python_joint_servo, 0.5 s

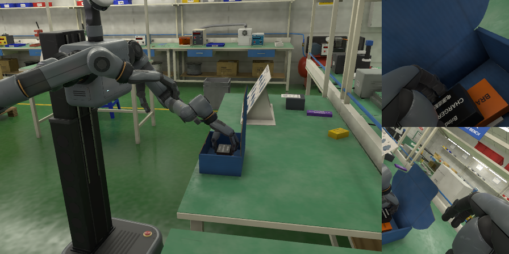R joints -32 77 47 142 101 -49 -5, 446 -268 1129, 29 23 -93, 71 59 37, 78, tips 17 -1 123, 28 93 125, 6 94 124, -17 94 121. L joints 26 24 -48 100 3 -79 64, 578 63 829, 1 -1 -100, -99 -11 -1, 49, tips 17 -13 124, 26 -79 125, 6 -79 125, -15 -79 121. Torso joints 661. Base. Camera 862 -1178 1413, -31 88 -35, 95 32 -2
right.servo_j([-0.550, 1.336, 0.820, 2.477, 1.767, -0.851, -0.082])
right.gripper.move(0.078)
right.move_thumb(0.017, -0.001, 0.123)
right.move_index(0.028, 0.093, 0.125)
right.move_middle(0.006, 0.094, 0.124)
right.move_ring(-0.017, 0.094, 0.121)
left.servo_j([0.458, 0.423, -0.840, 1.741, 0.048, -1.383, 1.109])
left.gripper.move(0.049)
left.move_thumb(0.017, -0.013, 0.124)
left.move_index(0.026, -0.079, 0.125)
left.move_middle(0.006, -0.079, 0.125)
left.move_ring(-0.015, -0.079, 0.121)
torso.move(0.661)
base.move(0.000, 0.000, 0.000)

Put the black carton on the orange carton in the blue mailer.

right.servo_j([-0.297, 1.445, 0.517, 2.298, 2.007, -0.791, -0.572])
right.gripper.move(0.048)
right.move_thumb(0.017, 0.016, 0.124)
right.move_index(0.026, 0.079, 0.125)
right.move_middle(0.006, 0.080, 0.124)
right.move_ring(-0.016, 0.080, 0.121)
left.servo_j([0.459, 0.432, -0.838, 1.756, 0.055, -1.383, 1.093])
left.gripper.move(0.052)
left.move_thumb(0.017, -0.012, 0.124)
left.move_index(0.026, -0.080, 0.125)
left.move_middle(0.006, -0.080, 0.124)
left.move_ring(-0.015, -0.081, 0.121)
